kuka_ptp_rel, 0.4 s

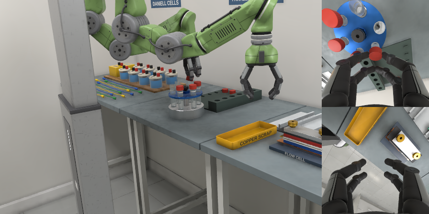R joints 52 -9 63 64 105 165 91, 338 -528 207, 0 0 -100, 79 -61 0, 42, tips 19 -28 146, 18 29 146, -18 29 147, -18 -29 147. L joints -28 -22 54 85 120 146 47, 408 28 161, 9 -2 -100, 21 98 0, 24, tips 19 20 146, 18 -20 146, -18 -6 141, -18 6 141. Torso joints 848. Base. Camera -345 -1391 508, 36 89 -29, 91 -40 -8

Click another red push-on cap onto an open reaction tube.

R: PTP_REL {A1 -0.08, A2 0.27, A3 -0.27, A4 -0.06, A5 0.03, A6 -0.07, A7 0.13}
R: GRIP(42.2)
L: PTP_REL {A1 -4.01, A2 -5.38, A3 -12.77, A4 19.91, A5 9.55, A6 -21.63, A7 17.27}
L: GRIP(9.7)
